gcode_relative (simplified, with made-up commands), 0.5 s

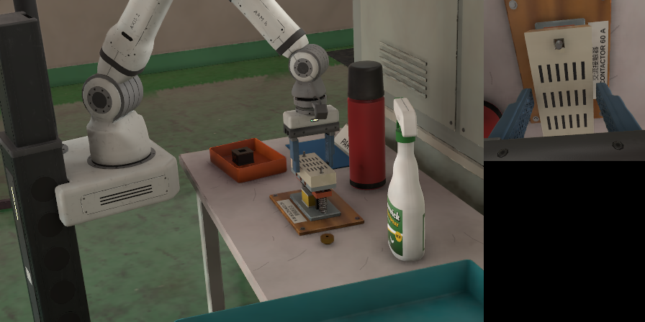R 372 -376 913, -1 0 -100, -98 21 1, 65. Camera -471 -1783 1553, 40 84 -36, 89 -46 -8

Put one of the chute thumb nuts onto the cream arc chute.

G91 G1 X-25.5 Y-62.2 Z29.0 A-0.1 B-0.1 C-6.1 S65.3
